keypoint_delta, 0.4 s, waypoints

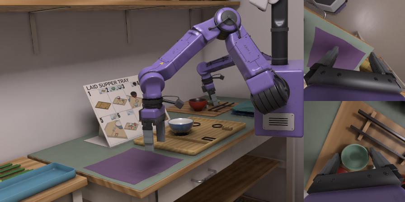R 347 475 2198, 26 96 0, -1 0 -100, 92. L -14 381 1181, 0 100 0, -37 0 -93, 94. Base. Camera 1304, -1 20 98, 100 7 0

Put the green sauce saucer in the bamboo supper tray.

R500500500500500446500500555 L500500500 B500500500
